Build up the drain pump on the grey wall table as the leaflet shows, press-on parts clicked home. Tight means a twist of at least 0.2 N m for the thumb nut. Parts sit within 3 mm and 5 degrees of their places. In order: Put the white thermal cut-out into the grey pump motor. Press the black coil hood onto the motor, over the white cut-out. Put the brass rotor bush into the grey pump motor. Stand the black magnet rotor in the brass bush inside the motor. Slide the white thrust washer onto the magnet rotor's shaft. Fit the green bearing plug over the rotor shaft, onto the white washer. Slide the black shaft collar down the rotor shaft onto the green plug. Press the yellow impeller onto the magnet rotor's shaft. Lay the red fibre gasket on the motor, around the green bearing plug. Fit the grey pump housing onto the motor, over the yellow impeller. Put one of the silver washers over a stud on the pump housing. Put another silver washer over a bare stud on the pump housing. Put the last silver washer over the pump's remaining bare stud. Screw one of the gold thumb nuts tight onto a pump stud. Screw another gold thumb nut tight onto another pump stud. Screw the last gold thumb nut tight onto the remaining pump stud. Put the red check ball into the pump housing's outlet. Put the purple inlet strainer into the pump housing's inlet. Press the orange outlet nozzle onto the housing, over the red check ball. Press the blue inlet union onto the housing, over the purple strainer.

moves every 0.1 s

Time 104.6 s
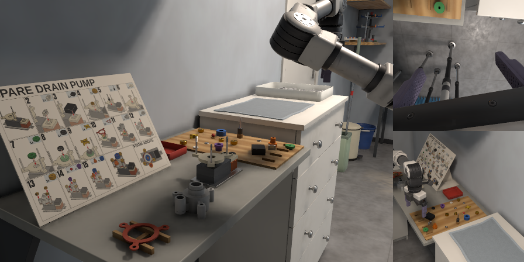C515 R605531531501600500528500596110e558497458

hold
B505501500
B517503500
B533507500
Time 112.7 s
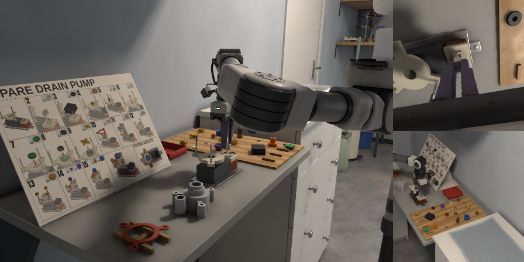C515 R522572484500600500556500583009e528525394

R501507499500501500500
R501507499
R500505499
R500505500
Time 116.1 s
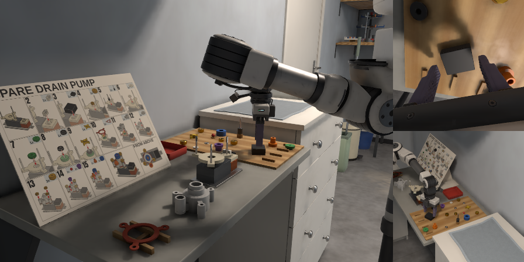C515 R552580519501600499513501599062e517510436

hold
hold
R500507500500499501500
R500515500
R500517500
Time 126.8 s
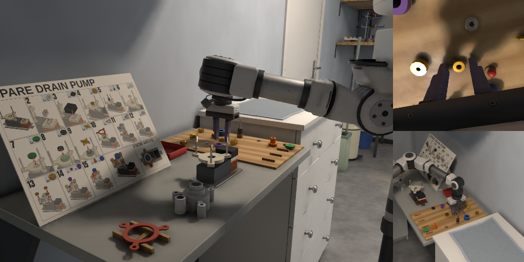C515 R524587550500600500417500556032e515521461

R500500500500500500478
hold
hold
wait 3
R500499500
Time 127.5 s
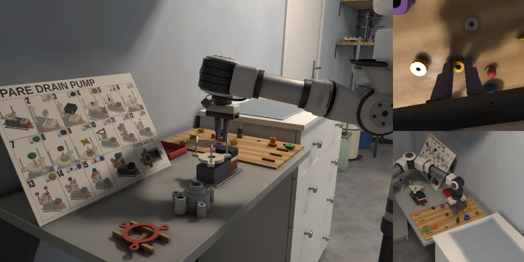C515 R524587550500600500417500556019e515521461

R500492500
R499484497
R497475486
R496470474
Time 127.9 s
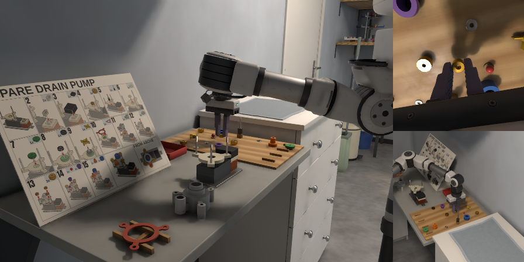C515 R524581548499600500417500556019e515518458

R494472461
R492478452
R491485447
R491488445
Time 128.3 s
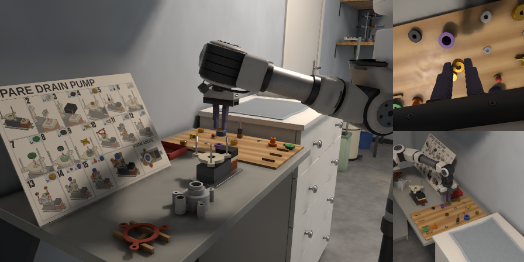C515 R521571529499600501417499556019e516512439

R491489444
R491489444
R491490445
R491490445
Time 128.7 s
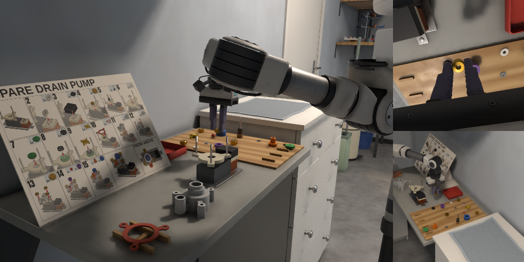C515 R517567506499600501417499556019e521511415

R491490445
R491489445
R491491445
R491495445
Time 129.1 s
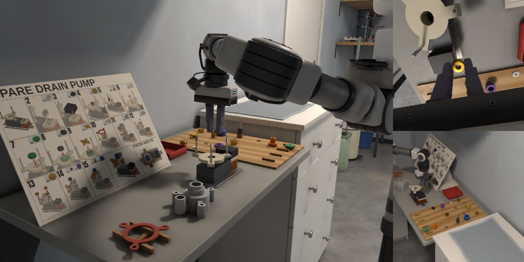C515 R513562483500600501417499556019e532512394

R492506451
R494516461
R497521477
R498519491
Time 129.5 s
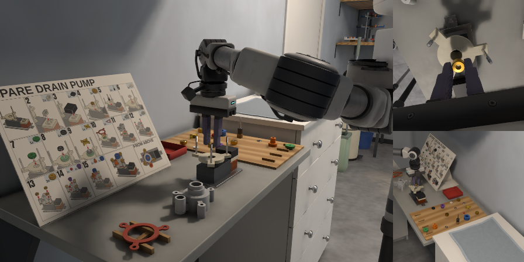C515 R511567467500600501417500556019e541517381

R499511498
R500504500
hold
hold
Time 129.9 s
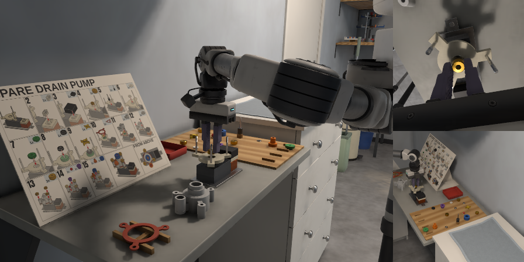C515 R511570466500600500417500556019e541519381

R500502500
R501504499
R501505499
R500505500
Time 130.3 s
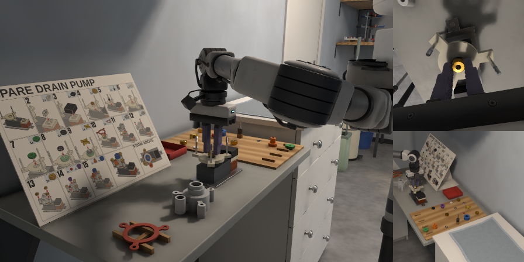C515 R511572466500600500417500556019e541519381

R499504500
R500504500
R500504500
R500505500
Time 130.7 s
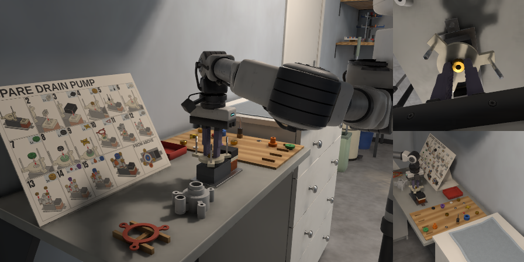C515 R511573466500600500417500556019e541520380

hold
R500503500
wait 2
R500503500500500500510
R500503500500500500509
hold
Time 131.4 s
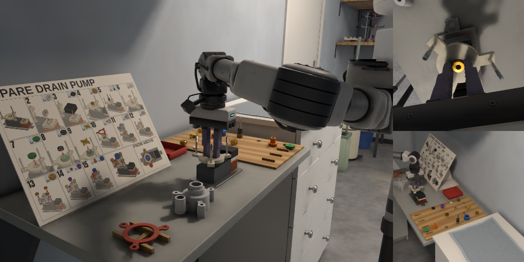C515 R511574466500600500417500556021e541520381

hold
hold
hold
R501499499500500500491
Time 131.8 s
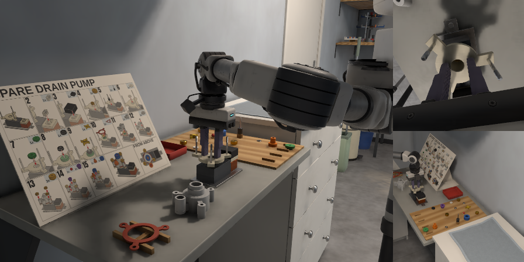C515 R511574466500600500417500556020e541520381

R501491499
R501478503
R502464507
R506458516
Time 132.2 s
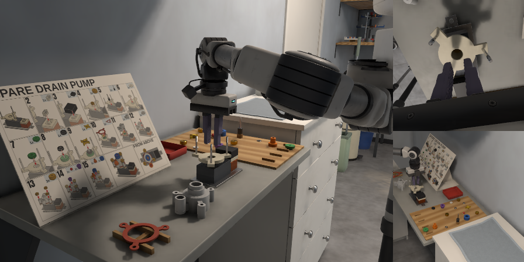C515 R512563468500600500417500555018e541516382

R509458527
R512465538
R515474546
R517483551
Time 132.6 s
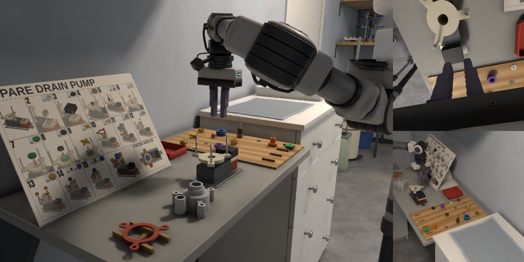C515 R517549484500600500417500556018e534506394

R518490553
R518496554
R518500553e477499551
R518503554e476509554
